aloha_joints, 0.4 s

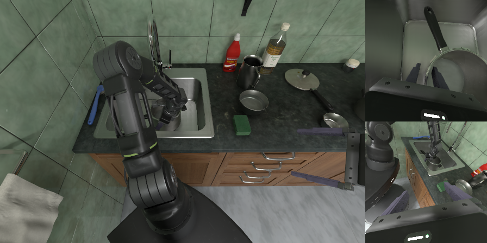R joints -11 1 -5 115 31 70 47, 399 -37 1074, -8 75 -66, 81 43 39, 110. L joints 57 27 22 119 103 -53 148, 308 517 746, -24 37 -90, 84 54 0, 37. Torso joints 506. Camera 24 52 1505, 42 41 -81, 70 -71 0
[0.994, 0.476, 0.393, 2.085, 1.791, -0.929, 2.583, 0.34, -0.192, 0.020, -0.095, 2.000, 0.540, 1.213, 0.814, 1.00, 0.506]

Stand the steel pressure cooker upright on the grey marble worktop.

[0.994, 0.475, 0.393, 2.086, 1.792, -0.928, 2.583, 0.00, -0.192, 0.019, -0.096, 2.000, 0.540, 1.213, 0.813, 1.00, 0.506]
